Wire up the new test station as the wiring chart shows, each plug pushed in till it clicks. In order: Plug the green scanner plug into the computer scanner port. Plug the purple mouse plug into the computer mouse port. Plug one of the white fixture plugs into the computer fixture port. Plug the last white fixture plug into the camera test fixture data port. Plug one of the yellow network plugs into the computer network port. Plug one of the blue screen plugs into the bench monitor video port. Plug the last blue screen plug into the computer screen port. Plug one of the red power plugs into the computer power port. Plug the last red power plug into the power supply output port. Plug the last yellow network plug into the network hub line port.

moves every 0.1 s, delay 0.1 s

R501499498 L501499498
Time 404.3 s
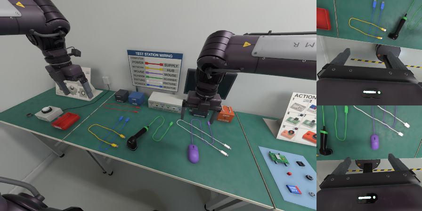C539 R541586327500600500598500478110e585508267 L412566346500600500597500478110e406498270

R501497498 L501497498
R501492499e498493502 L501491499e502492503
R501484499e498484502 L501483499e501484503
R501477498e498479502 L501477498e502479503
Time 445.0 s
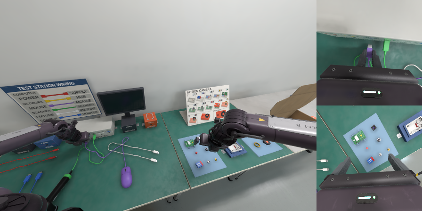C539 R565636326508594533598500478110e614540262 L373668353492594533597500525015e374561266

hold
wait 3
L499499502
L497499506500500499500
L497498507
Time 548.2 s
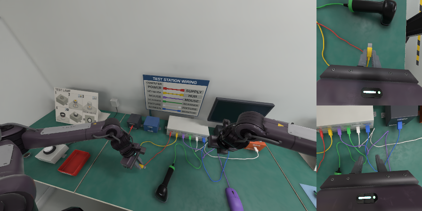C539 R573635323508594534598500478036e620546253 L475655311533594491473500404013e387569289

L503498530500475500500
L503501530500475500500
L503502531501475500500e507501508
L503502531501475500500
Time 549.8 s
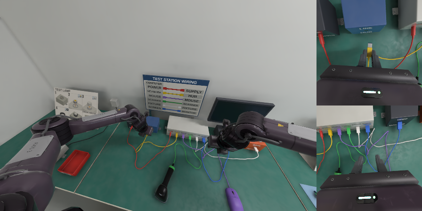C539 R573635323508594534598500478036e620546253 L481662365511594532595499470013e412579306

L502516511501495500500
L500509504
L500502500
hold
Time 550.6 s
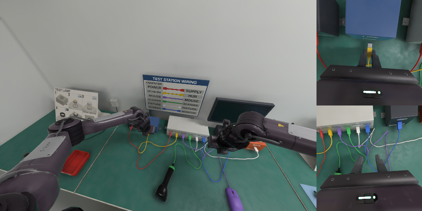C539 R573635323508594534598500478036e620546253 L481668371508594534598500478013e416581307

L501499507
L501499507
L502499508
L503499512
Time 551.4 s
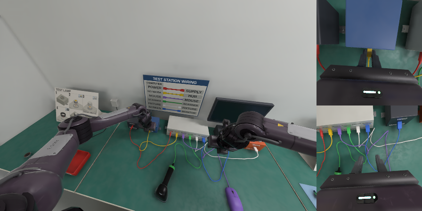C539 R573635324508594534598500478036e620546254 L483668378507595531597500478013e422581311

hold
L500500502
L499500497
L499499496
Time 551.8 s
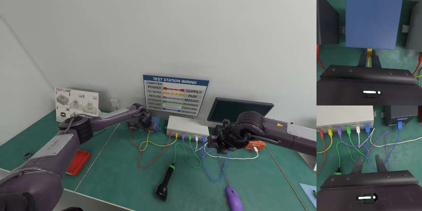C539 R573636324508594534598500478036e620546254 L483668377507594532598500478013e420581310

hold
hold
hold
hold
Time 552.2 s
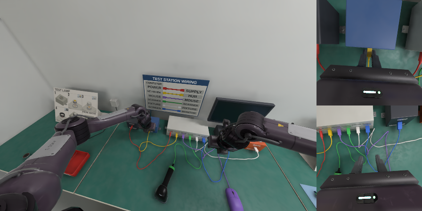C539 R573635323508594534598500478036e620546252 L482668376508594533598500478013e419581308

L500499497500500500517
hold
hold
hold
hold
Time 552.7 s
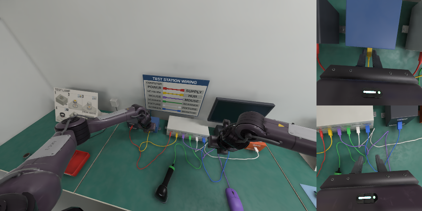C539 R573635323508594534598500478036e620546252 L483668375508594533598500478029e419581309

hold
hold
hold
hold
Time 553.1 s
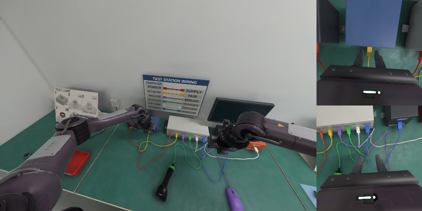C539 R573635323508594534598500478036e620546252 L483668375507594533598500478030e419581309

hold
L497492491
L495484482e488492498
L494475475
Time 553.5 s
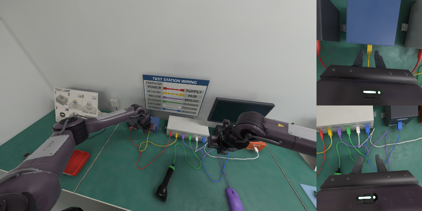C539 R573635323508594534598500478036e620546252 L482665372508594533598500478030e416580308

L493470469
L492467467
L493467469
L494471474
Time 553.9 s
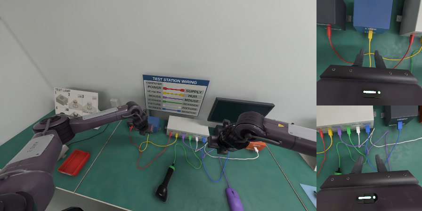C539 R573635323508594534598500478036e620546253 L479651359508594534598500478030e407575305

L496478480
L497488488
hold
hold
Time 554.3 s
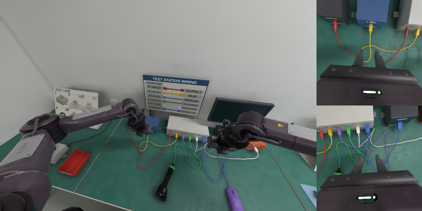C539 R573636323508594534598500478036e620546253 L477645354508594533598500478030e404573303

hold
hold
hold
hold
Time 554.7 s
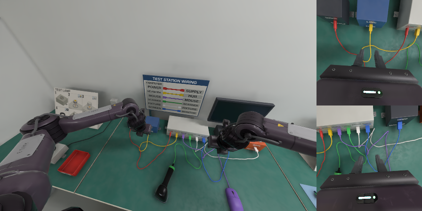C539 R573636323508594534598500478036e620546253 L477645354508594533598500478030e404573303

hold
hold
hold
hold
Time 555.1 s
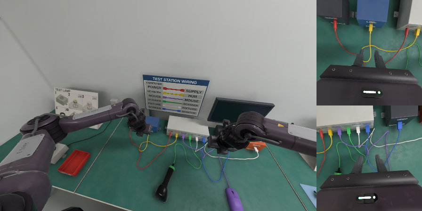C539 R573636323508594534598500478036e620546253 L477645354508594533598500478030e404573303

hold
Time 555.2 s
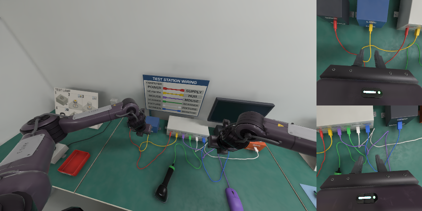C539 R573636323508594534598500478036e620546253 L477645354508594533598500478030e404573303

hold
hold
hold
L500499499
done
